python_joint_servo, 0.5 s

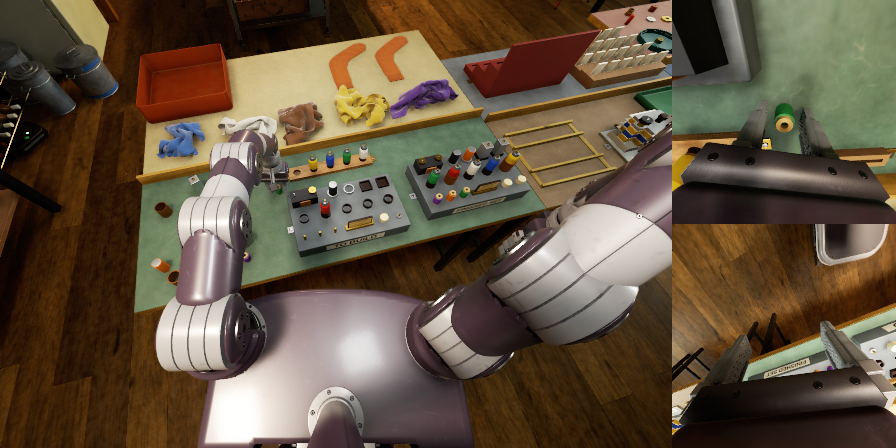R joints 53 14 25 111 0 28 -53, 263 -455 238, 1 -1 -100, 0 100 -1, 94. L joints 2 79 13 43 0 45 -1, 591 206 25, 0 1 -100, -1 100 1, 44. Torso joints 805. Base. Head 0 62. Camera 7 -1 862, 47 0 -88, 0 -100 0
right.servo_j([0.922, 0.253, 0.442, 1.938, -0.001, 0.496, -0.917])
right.gripper.move(0.094)
left.servo_j([0.032, 1.385, 0.227, 0.743, -0.007, 0.785, -0.016])
left.gripper.move(0.044)
torso.move(0.805)
base.move(0.000, 0.000, 0.000)
head.move(0.000, 1.084)

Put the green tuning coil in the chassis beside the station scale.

left.servo_j([0.035, 1.386, 0.227, 0.742, 0.001, 0.785, -0.025])
left.gripper.move(0.009)
head.move(-0.002, 1.084)
